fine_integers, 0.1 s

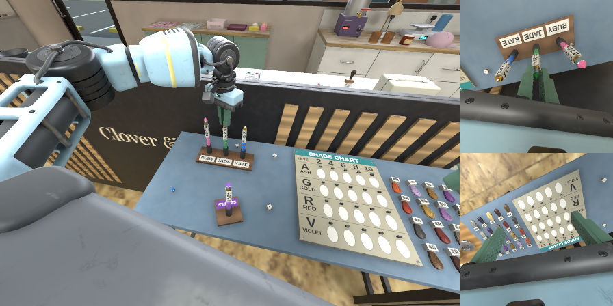R 399 -280 1180, 0 0 -100, 0 100 0, 110. L 577 227 1033, 1 0 -100, 30 95 0, 12. Base. Head 22 47. Camera 146 30 1386, 63 26 -73, 38 -92 0
39878,-28027,117960,30,31374,-63,11000,57688,22669,103272,4825,30978,-60,1158,0,0,0,3917,8247

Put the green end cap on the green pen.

39863,-28014,117981,29,31370,-64,11000,57658,22723,103222,3232,31184,-44,871,0,-1,-2,3908,8246
